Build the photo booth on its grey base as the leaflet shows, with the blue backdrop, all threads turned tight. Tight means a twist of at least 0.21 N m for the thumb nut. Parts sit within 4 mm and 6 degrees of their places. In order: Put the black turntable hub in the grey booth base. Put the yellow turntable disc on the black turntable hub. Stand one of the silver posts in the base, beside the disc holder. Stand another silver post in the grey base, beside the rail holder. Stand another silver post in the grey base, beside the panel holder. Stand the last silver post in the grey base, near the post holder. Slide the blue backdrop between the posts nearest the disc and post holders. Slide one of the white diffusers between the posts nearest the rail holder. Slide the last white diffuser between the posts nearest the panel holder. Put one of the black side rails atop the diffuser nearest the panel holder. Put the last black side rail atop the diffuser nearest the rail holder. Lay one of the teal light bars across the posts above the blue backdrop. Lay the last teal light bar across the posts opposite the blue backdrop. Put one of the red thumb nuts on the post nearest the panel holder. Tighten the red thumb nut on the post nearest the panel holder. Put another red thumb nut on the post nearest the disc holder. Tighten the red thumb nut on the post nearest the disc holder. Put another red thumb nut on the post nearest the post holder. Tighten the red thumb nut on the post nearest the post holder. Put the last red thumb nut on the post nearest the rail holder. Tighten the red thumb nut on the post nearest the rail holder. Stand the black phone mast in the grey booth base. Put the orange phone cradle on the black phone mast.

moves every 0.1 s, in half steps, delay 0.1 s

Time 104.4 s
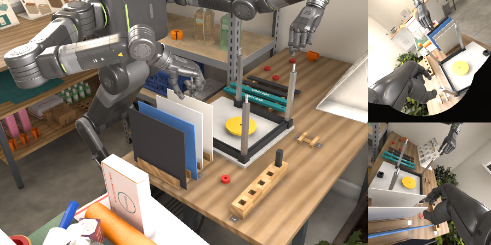C534 R495638492508600504591491539022t515529624i524566625m506566626r490540566l479539560e395604479 L585629540499600500567501574018t515476624i515430626m506456575r490459566l479460559e553609604

R451502502500460498500
R451504502500460498500
R454504500502462498500
R460508501502464500500
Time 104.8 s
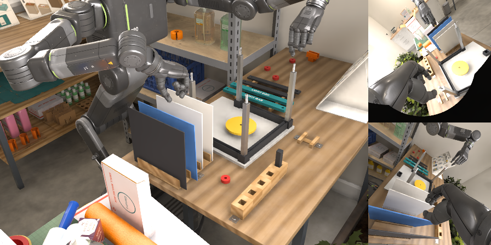C534 R485639492508599506578490562022t515529624i524566625m506566626r490540566l479539560e390606480 L585629540499600500567501574018t515476624i515430626m506456575r490459566l479460559e553609604

R469512502500468500500
R478522501500480500500
R486528502
R492522503
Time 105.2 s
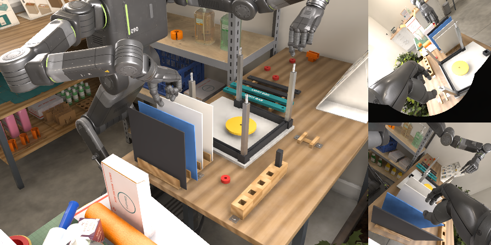C534 R480642492507599509565489575022t515529624i524566625m506566626r490540566l479539560e388607480 L585629540499600500567500574018t515476624i515430626m506456575r490459566l479460559e553609604

hold
hold
R500498502
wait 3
R499512504
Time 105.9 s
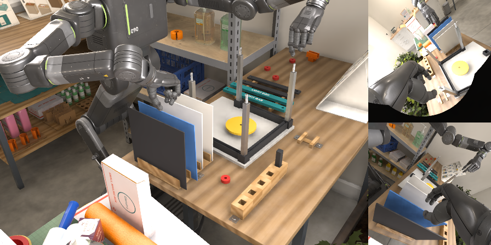C534 R479645492507599509565489575022t515529624i524566625m506566626r490540566l479539560e387608481 L585629540499600500567500574018t515476624i515430626m506456575r490459566l479460559e553609604

R499528504
R499538504498498502500
R500538502t500501501i500499501m500496500
R499536504t500504501i500497501m500494500
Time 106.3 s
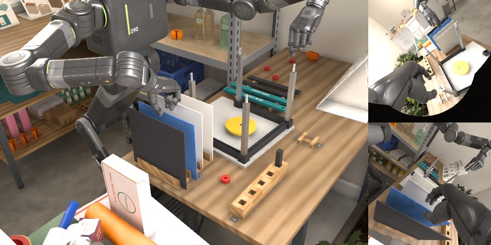C534 R479650492507599508565490576022t515528624i524566625m506565626r490540566l479539560e387610481 L585629540499600500567500574018t515476624i515430626m506456575r490459566l479460559e553609604

R500532502t500504500i500495500m500494499
R500518502t500506500i500493500m500494500
R500506502t500506500i500494500m500495500
Ri500494500m500495500
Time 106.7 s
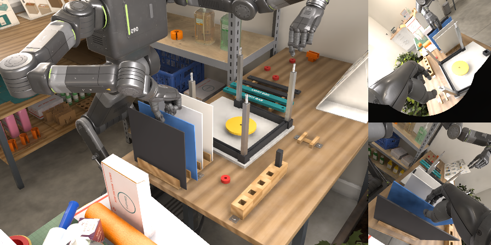C534 R479656492506599508564490576010t515534625i524560626m506558626r490540566l479539560e387612481 L585629540499600500567500574018t515476624i515430626m506456575r490459566l479460559e553609604

Rt500505500i500493500m500494500
Rt500506500i500493500m500495500
Rt500504499m500499499
Rt500506498i499497498m500498498
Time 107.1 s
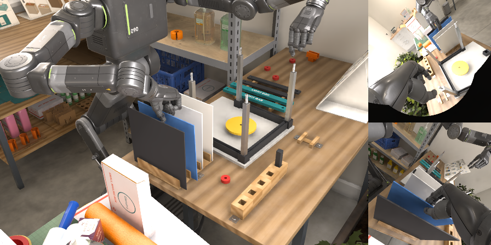C534 R479656492506599508565490576000t515538625i524553626m506553626r490540566l479539560e387612481 L585629540499600500567500574018t515476624i515430626m506456575r490459566l479460559e553609604

Rt501511496i498496498m500495497r500500497l500500498
Rt501514495i498494497m499493497l500500497
Rr500500497l501500497
Rt501514495i498492497m499492497r500500497l501501497
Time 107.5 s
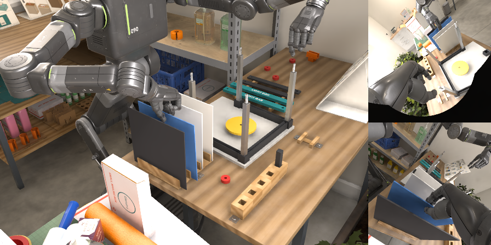C534 R479656492506599508565490576000t515539625i524553626m506553625r490540564l479539557e387612481 L585629540499600500567500574018t515476624i515430626m506456575r490459566l479460559e553609604

Rr500500497
Rr500500497l500500498
Rr500500497l500500498
R499492504
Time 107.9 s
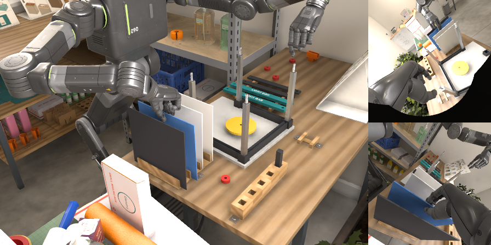C534 R479656492506599508564490576000t515539625i524552626m506552626r490540560l479539554e387612481 L585629540499600500567500574018t515476624i515430626m506456575r490459566l479460559e553609604

R499470504t502514495i499493497r500501498l500501498
R499440504
R502408502
R499390504i498494498r499501499l500501499e515470494
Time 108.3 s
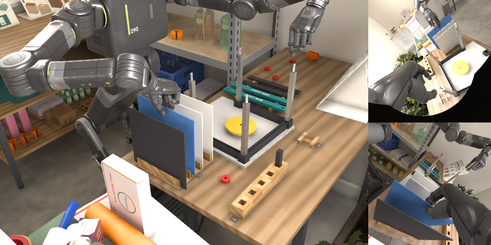C534 R479649492506599508565490576000t515539625i525552625m506552626r490540558l479540552e387610481 L585629540499600500567500574018t515476624i515430626m506456575r490459566l479460559e553609604

R501380504e515466494
R499380504e523462493
R501382504i498493497r500501499l500501499e525464493
R501380504
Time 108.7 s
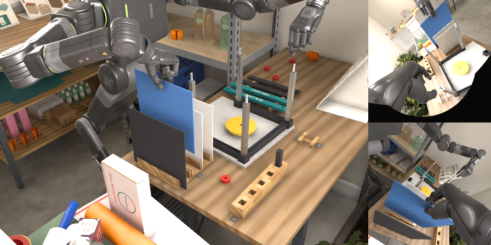C534 R479626492507599508565490576000t515539625i524553626m506552626r490541557l478541551e390604480 L585629540499600500567500574018t515476624i515430626m506456575r490459566l479460559e553609604

R499380504
R501380504r500501499
R505380505
R513382508e557446499
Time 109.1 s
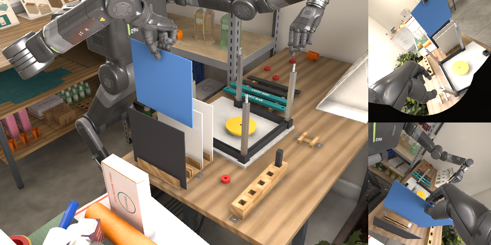C534 R479603492507599508565490576000t515539625i524552625m506552626r490542556l478542551e396597479 L585629540499600500567500574018t515476624i515430626m506456575r490459566l479460559e553609604

R528398514500504500500e556444503
R542414518500512500500
R548440518500524500500
R548458518498534500500
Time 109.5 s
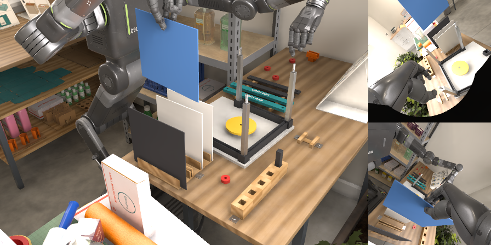C534 R485584494507599508568490572000t515539625i524552625m506552626r490543556l478542551e407586479 L585629540499600500567500574018t515476624i515430626m506456575r490459566l479460559e553609604

R548474520498538500500
R551480523498540500500
R560486522500540500500
R565490525500540500500
